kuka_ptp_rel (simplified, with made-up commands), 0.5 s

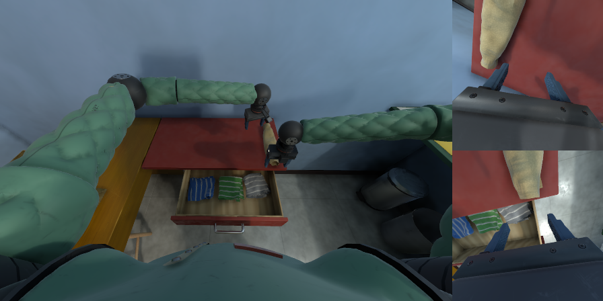R joints 90 59 -115 134 71 -72 79, 521 -235 838, 0 1 -100, -1 -100 -1, 79. L joints 82 14 -97 94 73 -79 -83, 752 -155 870, 15 -2 -99, -25 97 -6, 76. Torso joints 684. Base. Head 0 52. Camera 139 -4 1435, 61 0 -79, 0 -100 0

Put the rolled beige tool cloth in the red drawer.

R: PTP_REL {A1 2.18, A2 0.26, A3 -0.06, A4 -3.64, A5 3.46, A6 0.56, A7 -4.64}
R: GRIP(84.9)
L: PTP_REL {A1 0.45, A2 -9.89, A3 -2.03, A4 -15.05, A5 0.55, A6 2.38, A7 -15.08}
L: GRIP(80.8)
SET_torso({t1 -1.4})
